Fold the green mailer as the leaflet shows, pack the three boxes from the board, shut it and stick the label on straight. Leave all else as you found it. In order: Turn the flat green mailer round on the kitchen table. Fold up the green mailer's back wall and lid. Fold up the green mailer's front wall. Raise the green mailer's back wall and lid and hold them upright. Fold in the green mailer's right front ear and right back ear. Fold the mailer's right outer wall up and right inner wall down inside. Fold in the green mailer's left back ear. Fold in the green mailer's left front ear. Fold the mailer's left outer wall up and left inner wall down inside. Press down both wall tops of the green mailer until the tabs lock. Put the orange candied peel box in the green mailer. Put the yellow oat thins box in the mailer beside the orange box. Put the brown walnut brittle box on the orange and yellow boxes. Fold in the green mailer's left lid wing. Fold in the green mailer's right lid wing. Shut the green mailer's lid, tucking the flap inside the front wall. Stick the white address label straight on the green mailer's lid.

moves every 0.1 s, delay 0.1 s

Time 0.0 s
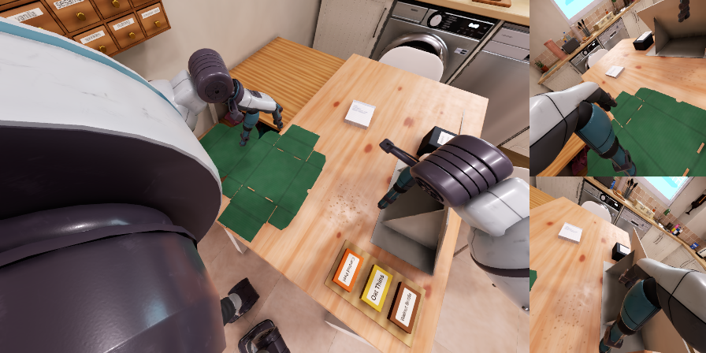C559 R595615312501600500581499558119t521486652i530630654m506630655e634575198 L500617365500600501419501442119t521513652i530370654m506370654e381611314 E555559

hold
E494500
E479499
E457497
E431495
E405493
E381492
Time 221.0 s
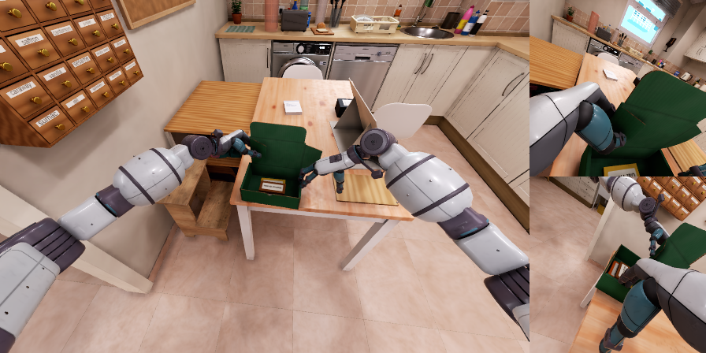C548 R557645371497600502402496519119t521486652i530630653m506630654e635606270 L494630407584555496495500400004t520464653i529441654m506438654e381605291 E504548

Lt500489498i499506498m500504498
Lt500488498
hold
Lt500488497m500505498
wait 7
R501497501498501496500t500509502i500493501m500495501
R503487501498502497500t500512501i500490501m500492500
R507480503499505500500t500514502i500488501m500490500
R513480504500509504500t500512500i500490500m500490500
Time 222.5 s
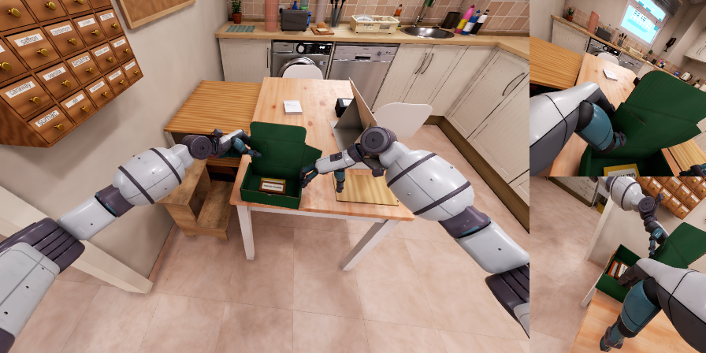C548 R558641371498600501402498521106t521496653i530621655m506624655e636604270 L494630407584555496495500400004t520464653i529442653m505439654e381604290 E504548

R519483505500513507500t500511500i500490500m500490500
R522486505500515509500t500510500i500489500m500489500
R524487506501515509500t500510500i500489500m500489500 Li500505498m501505497
R523488506501515509500t500511500i500489500m500489500
R520490507500515510500t500509500i500489500m500489500
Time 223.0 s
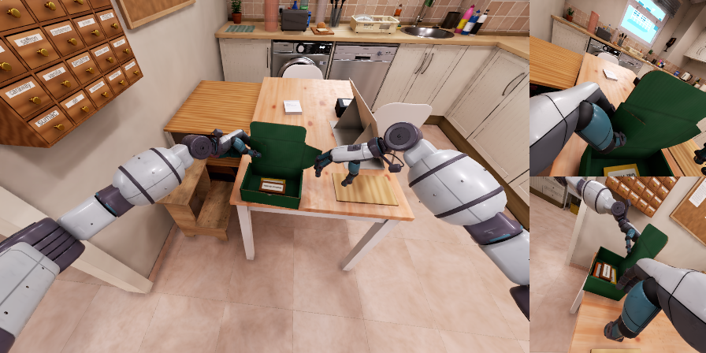C548 R568632374484599504412484545074t521512653i530604655m506608655e643604260 L494630407584555496495500400004t520464653i530442653m506439654e381604290 E504548

R517492508499515510500t500509500i500495500m500489500
R514496509498515510500t500501500i500495500m500495500
R511499510496515510500t500502500i500496500m500495500
R508501511496514511500t500502500m500496500
R508501512496514511500m500498500
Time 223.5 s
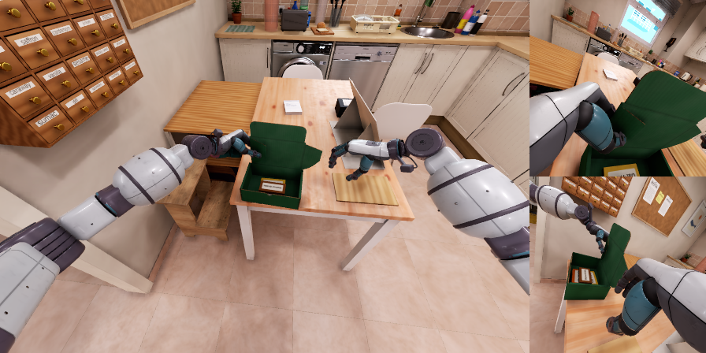C548 R575629379467594506433472569055t521520653i530594655m506596655e644606254 L494630407584555496495500400004t520464653i530442653m506439654e381604290 E504548

R508502512496514511500t500500499m500499500 Lt499488497i500504499m500506497
R508501511496514510500t500501500m500499500e499504493
R508501511496514510500m500499500e500504493
R508501511496514511500e498505493 Le499498501
R507503511495514511500
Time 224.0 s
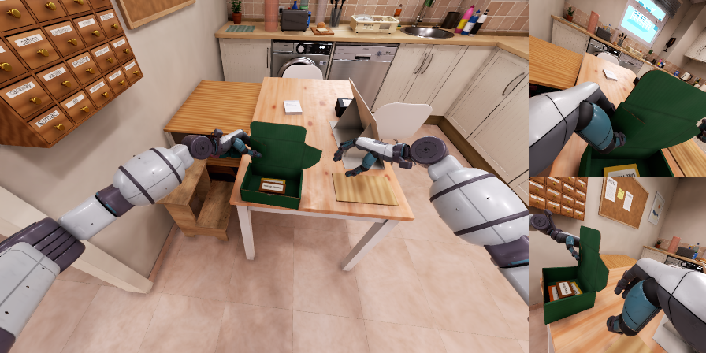C548 R579629386450586510460467585050t521522653i530593655m506593655e643609250 L494630407584554496495500400004t520464653i530441654m505439654e381604291 E504548

R507500512496515511500
R507502511496514510500
R507501510496514510500
R506501511496514511500
R504502512495514511500
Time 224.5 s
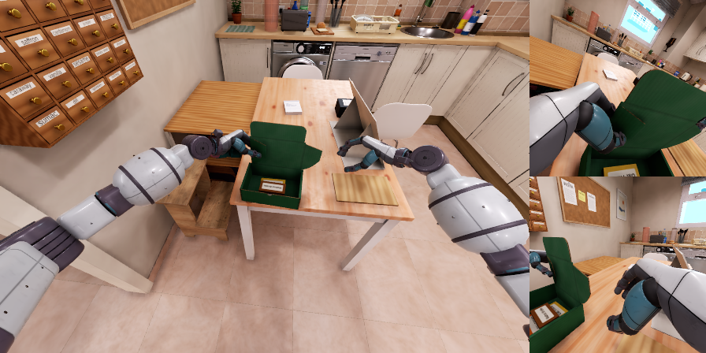C548 R582629392437576517490470595050t521523653i530593655m506593655e641613247 L494630407584554496495500400004t520464653i530441654m505438654e381604291 E504548

R500503515493512511500
R495503518492511511500
R491504520492510512500
R489505521491510512500
R487505521491509511500
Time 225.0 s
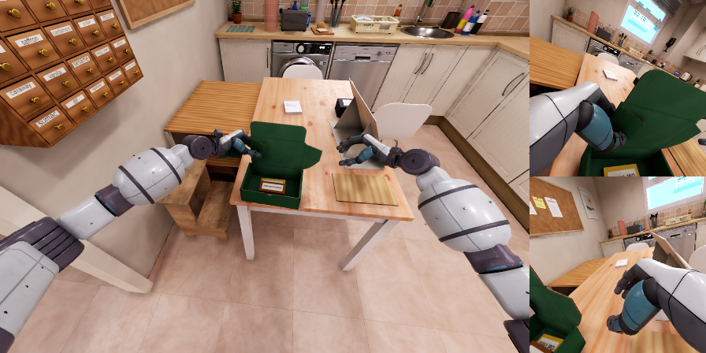C548 R580630401426563522516485598050t521523653i530593655m506593655e635617253 L494630407584555496495500400004t520464653i530441654m505438654e381604291 E504548

R484504519492508510500
R478504515494506508500
R471502511497505505500 Lm501507496
R466500506499504502500
R466501502499504500500
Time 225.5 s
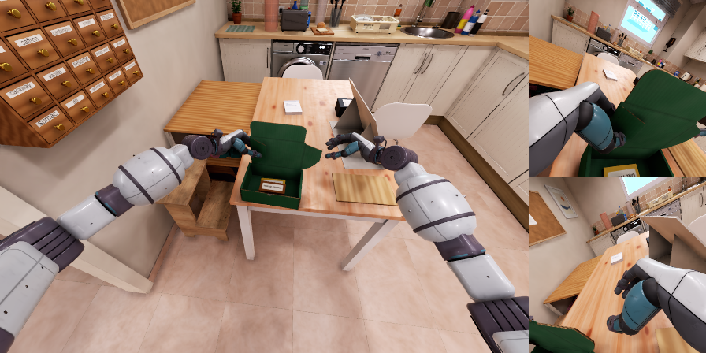C548 R567631410420554525529500596050t521523653i530593655m506593655e625622260 L494630407584555496495500400004t520464653i530441654m505439654e381604291 E504548

R478501500
hold
hold
hold
hold
